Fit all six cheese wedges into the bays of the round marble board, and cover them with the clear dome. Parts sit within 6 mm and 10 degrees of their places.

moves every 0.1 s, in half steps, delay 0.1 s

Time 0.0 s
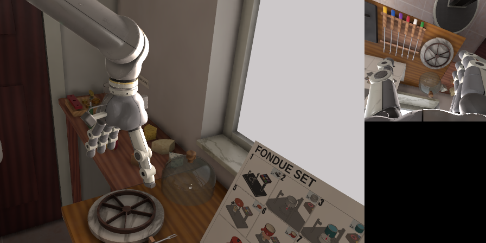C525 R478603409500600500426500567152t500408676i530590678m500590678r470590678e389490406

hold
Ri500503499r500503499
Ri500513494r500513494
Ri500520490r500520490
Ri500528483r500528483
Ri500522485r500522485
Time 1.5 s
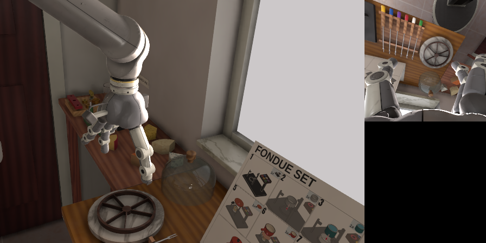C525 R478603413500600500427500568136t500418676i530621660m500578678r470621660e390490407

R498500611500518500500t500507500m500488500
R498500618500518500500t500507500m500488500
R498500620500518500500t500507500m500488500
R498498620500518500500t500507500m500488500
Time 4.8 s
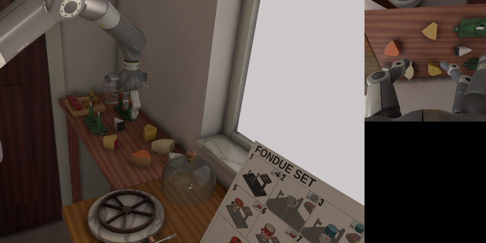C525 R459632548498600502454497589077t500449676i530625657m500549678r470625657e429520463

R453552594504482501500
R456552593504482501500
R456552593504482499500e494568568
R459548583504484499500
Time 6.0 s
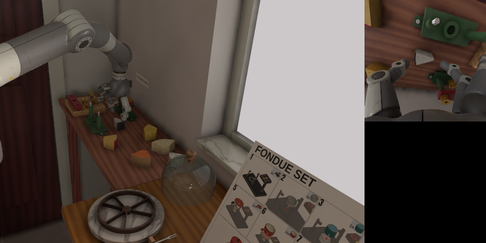C525 R440654585495600505433493574077t500449676i530625657m500549678r470625657e425547492

hold
R501512498t500504500m500496500
R503524499t500505500m500495500
R503530499t500505500m500495500
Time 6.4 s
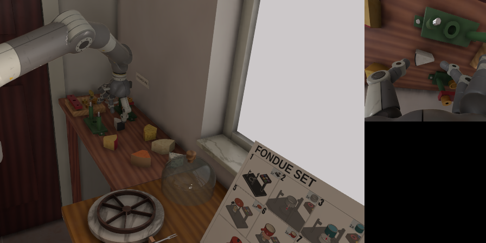C525 R440655585495600505433493574074t500450676i530625657m500548678r470625657e426547492

R500528500t500505500m500495500
R498522499t500505500m500495500
R500516500t500505500m500495500
Rt500505500m500495500
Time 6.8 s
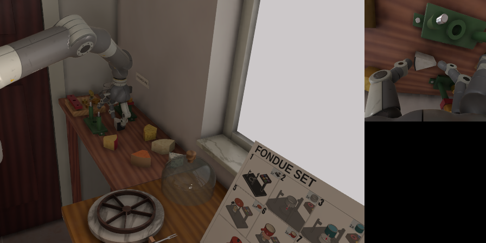C525 R440661585495600505433493574062t500456676i530625657m500542678r470625657e426551493

Rt500505500m500495500
Rt500505500m500495500
Rt500505500m500500501
Rt500502499i500499501m500496499r500499501
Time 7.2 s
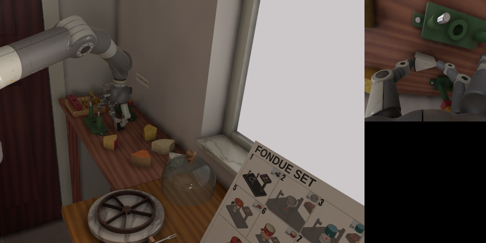C525 R441662585495600505433493574054t500460676i530625657m500538678r470625657e426551494

R501490496t500504499i500493506m500491498r500493506
R501476490500504500500t500504499m500489498
R504450470500518500500t500506499i500492506r500492506
R511426442500534500500i500492506r500492506
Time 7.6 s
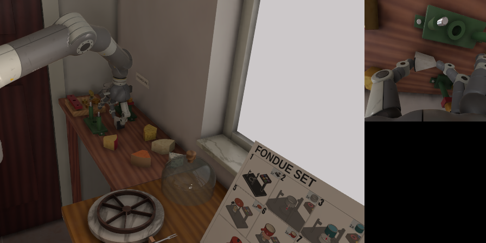C525 R441658583495600505436493576053t500460676i530619662m500537678r470619662e426549492

R515422412500550500500i500492506r500492506
R518434390498562499500i500492505r500492505e500400411
R521460382497568501500i500492505r500492505
R519484380499570502500i500492505r500492505
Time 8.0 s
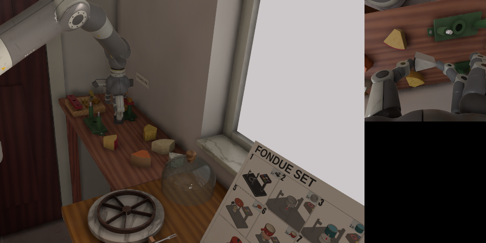C525 R445643563499600507471493596053t500460676i530609669m500537678r470609669e427528476

R519496380499570502500i500492505r500492505
R519498380497570501500i500492505r500492505
R521500381497572501500
R521500382499570502500
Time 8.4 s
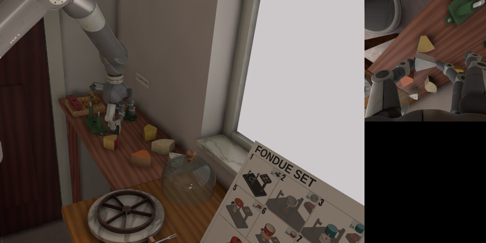C525 R449642536502600507526493596053t500460676i530600674m500537678r470600674e422512460

R519500380499570502500
R519500380497570501500
R521500381497570501500
R521500382498570499500
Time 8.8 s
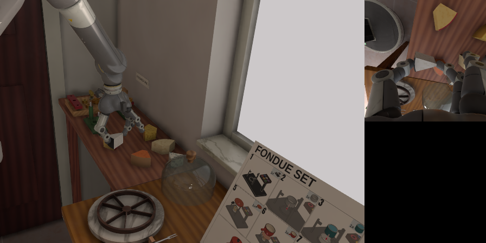C525 R454642509505600505573493568053t500460676i530598676m500537678r470598676e414502449

R519500382498570499500
R519498382499568502500e479480463
R521498381499568502500e483484463
R523500381498570499500e483486469
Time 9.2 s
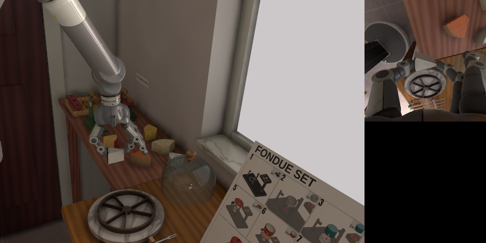C525 R458642482506600502598493520053t500460676i530598676m500536678r470598676e408496441

R521500382498570499500
R520500384498568499500
R519504394498560499500
R515508412500550500500
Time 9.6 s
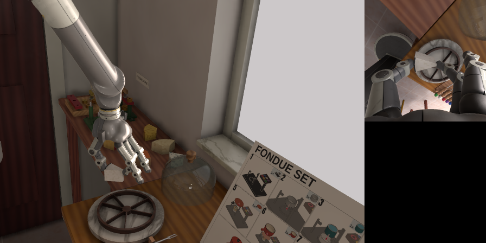C525 R463642456507600498594493467053t500460676i530598676m500537678r470598676e405494434

R508508444500534500500
R505506472497516501500
R503504492
R502502501498500499500
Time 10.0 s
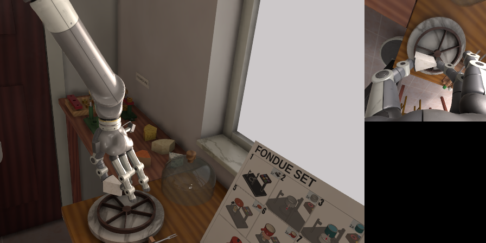C525 R465644445505600497585494447053t500460676i530598676m500537678r470598676e406494431

hold
R498498499
hold
hold
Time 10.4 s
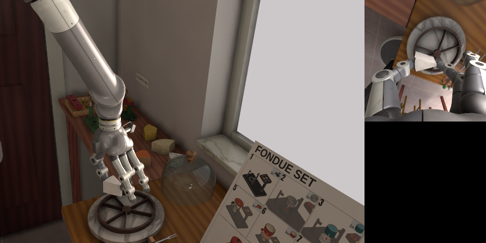C525 R465644445506600496585493447053t500460676i530598676m500536678r470598676e406494432

R500512500
R500526500
R500536500
R500538500
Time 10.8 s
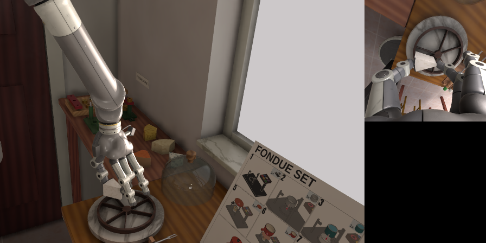C525 R465648445506600496585493447053t500460676i530598676m500536678r470598676e408495432

R498534499
R500528500
R500522500
R499514502
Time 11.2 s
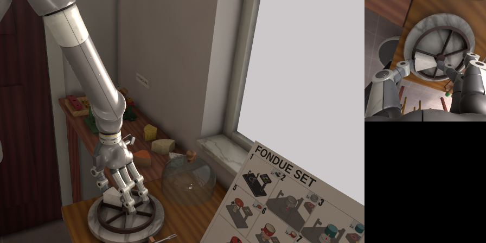C525 R465655445506600496585493447053t500460676i530598676m500536678r470598676e414499434

R499506502
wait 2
Rt500503499m500495499
R501498498t500501500m500499500
Rt500498500m500502500
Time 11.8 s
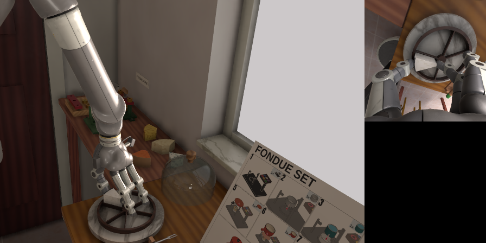C525 R465656445506600496585493447053t500460676i530598676m500537678r470598676e416500435

R500496500t500497500m500503500
R499490502t500496500m500504500
R499480502500502500500t500492500i500508496m500508500r500508496
R501466511500506500500t500490500i500515491m500510500r500515491
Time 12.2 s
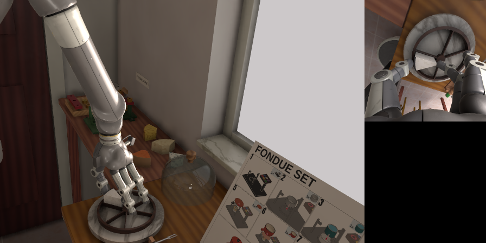C525 R465655445506600496585493447060t500457676i530598675m500540678r470598675e415500435

R504458527500512500500t500492500i500514491r500514491
R512470559502528501500i500511492r500511492
R518488591501544503500i500511492r500511492
R521498613501556503500i500511491r500511491e517520563
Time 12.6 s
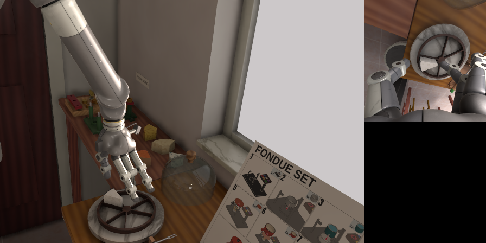C525 R466648454505600496574494433077t500449676i530614666m500549678r470614666e410497437

R524500624502562501500e517526569
R525500627502562501500i500505496r500505496e515532575
R524500628502562501500e512536578
R524504628503564499500e512538578
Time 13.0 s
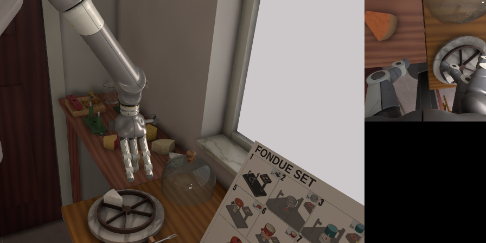C525 R472647482501600495536495407077t500448676i530624657m500549678r470624657e413503453

R524510624503562499500e512544576
R521518613503556499500e512548572
R517526594503546499500e511548561
R512522559501530498500
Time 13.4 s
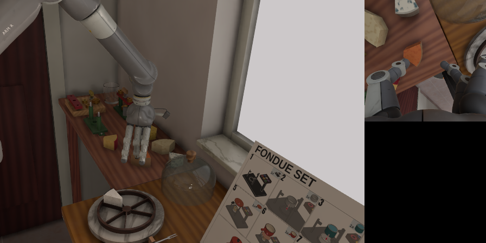C525 R477650509499600496490496401077t500448676i530625657m500549678r470625657e416513470

R506512527501514498500
R503504509503504499500
hold
hold
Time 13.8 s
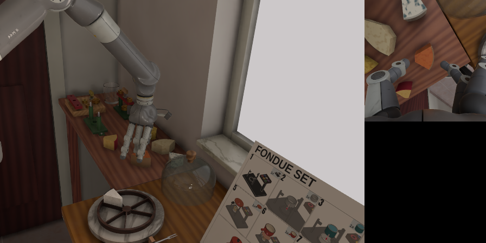C525 R478653515499600496480496402078t500448676i530625657m500549678r470625657e417518477

hold
hold
R501512498t500505500m500495500
R502526501500498500500
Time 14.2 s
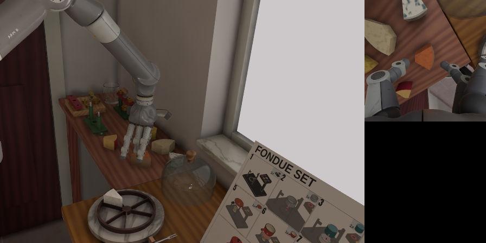C525 R478653515500600496480496402077t500448676i530625657m500549678r470625657e417518476

R502532501t500505500m500495500
R500528500t500505500m500495500
R498522499t500505500m500495500
R500516500t500505500m500495500
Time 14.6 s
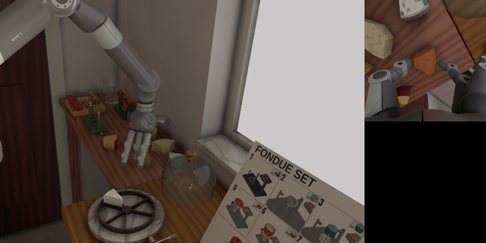C525 R478660515499600496481496402066t500454676i530625657m500543678r470625657e419521478

Rt500505500m500495500
Rt500505500m500495500
Rt500505500m500495500
Rt500505500m500495500
Rt500502499m500497499
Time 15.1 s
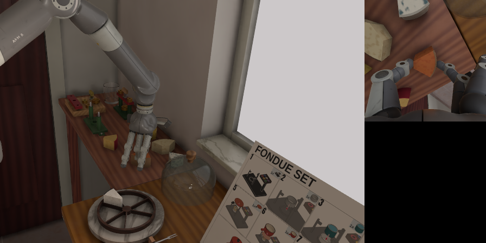C525 R478661515499600496481496402054t500460676i530625657m500537678r470625657e420523479

R499490497t500504499i500497502m500492498r500497502
R499476491500502500500t500505499i500493506m500490498r500493506
R495450471500512500500t500507499i500493506m500490498r500493506
R491426446500520500500i500492506r500492506
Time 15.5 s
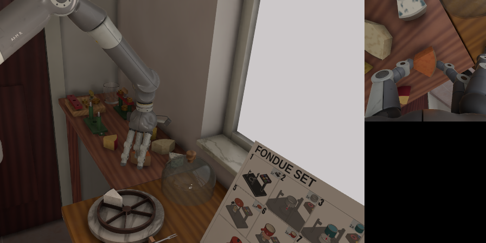C525 R478658513500600496479496402052t500460676i530620661m500536678r470620661e419521478

R485420419500530500500i500492506r500492506
R481434399500538500500i500492506r500492506e464436439
R480462390500542500500i500492505r500492505
R481484386499542502500i500492505r500492505
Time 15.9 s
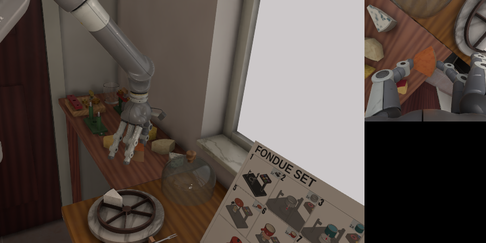C525 R474642494500600497455498411052t500460676i530611668m500536678r470611668e411507467

R481496388499542502500i500493504r500493504
R481500388499542502500i500493504r500493504
R479500387497542501500
R481498388497542501500i500495502r500495502
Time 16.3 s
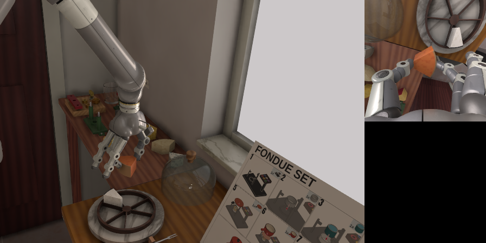C525 R470642469498600498428497430052t500460676i530602673m500536678r470602673e407500457

R480500390499542502500
R480500390499542502500i500497501r500497501e497488459
R483504399498538499500i500496502r500496502e501492465
R486508417498530499500
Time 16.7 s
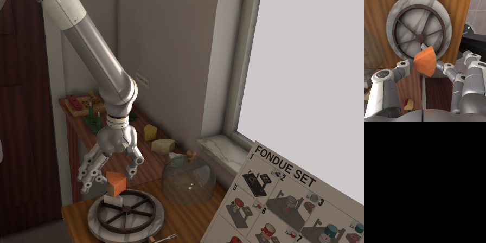C525 R466642444497600499410497457052t500460676i530597675m500536678r470597675e405496448

R490508448497520501500
R496506475497510501500
R499504491
hold
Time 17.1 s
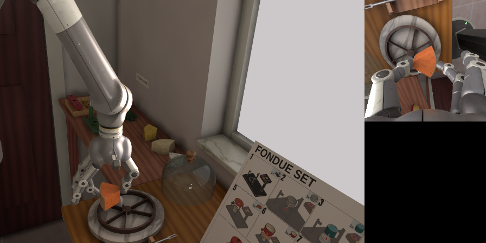C525 R464644434497600499405497469052t500460676i530594677m500536678r470594677e406496445

R500498500500500500500
hold
hold
R500500500
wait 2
R499512502
R499526502
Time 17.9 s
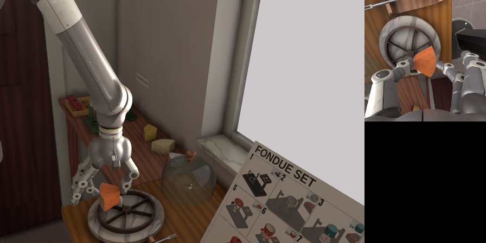C525 R464644434497600498405497469052t500460676i530594677m500536678r470594677e407496445

R500536500
R500536500
R499534502
R500530500
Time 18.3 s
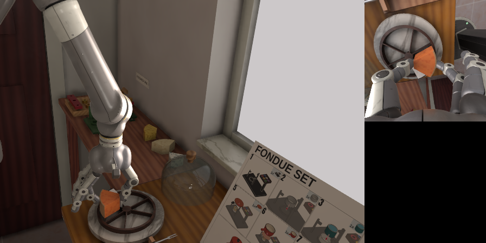C525 R464651434497600498405496469052t500460676i530594677m500536678r470594677e412500446

R500522500
R500512500
R500504500
hold
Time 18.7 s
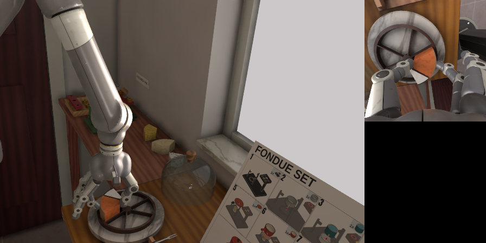C525 R464656434497600498405496469052t500460676i530594677m500536678r470594677e416502446

hold
Rt500503499m500495499
Rt500501500m500499500
R498498499t500498500m500502500
R498496499t500497500m500503500
R500490500t500496500m500504500
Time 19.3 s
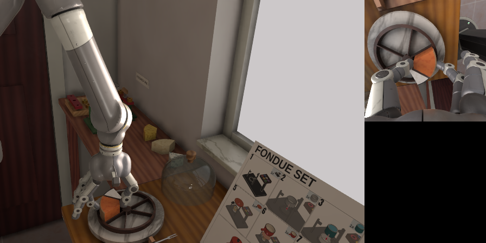C525 R464656434497600498405497469055t500459676i530594677m500538678r470594677e416502446

R501480503t500492500i500509496m500508500r500509496
R499466510500494500500t500490500i500517491m500511500r500517491
R494458523500484500500i500522486r500517490
R488470549500464500500i500519487r500515490
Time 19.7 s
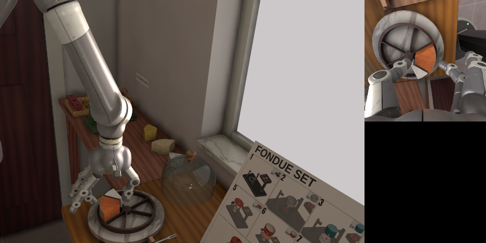C525 R463650436497600498406497466072t500451676i530606671m500547678r470606671e412500446

R483488575500446500500i500513490r500513490
R481498595499434502500i500508493r500512491e482494517
R479500607499426502500e485498518
R478498609500424500500i500503497
